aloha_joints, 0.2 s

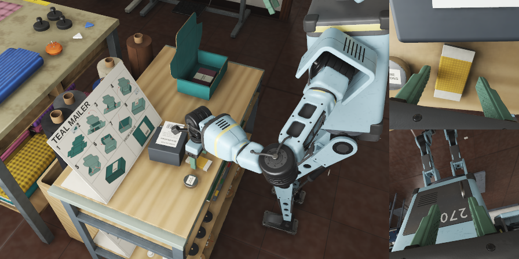R joints 122 30 -82 107 142 -102 91, 290 -93 1197, -55 3 -84, -7 -100 1, 43. L joints 37 71 -36 108 69 -83 21, 381 440 855, -1 0 -100, -12 -99 0, 70. Torso joints 480. Base. Camera 100 1165 1895, 25 -61 -75, -93 -38 0
[0.654, 1.233, -0.633, 1.877, 1.204, -1.451, 0.373, 0.64, 2.124, 0.517, -1.437, 1.874, 2.471, -1.785, 1.590, 0.39, 0.480, 0.000, 0.000, 0.000]

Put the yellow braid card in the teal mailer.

[0.642, 1.219, -0.643, 1.861, 1.184, -1.431, 0.369, 0.64, 2.124, 0.518, -1.437, 1.875, 2.471, -1.785, 1.590, 0.39, 0.480, 0.000, 0.000, 0.000]
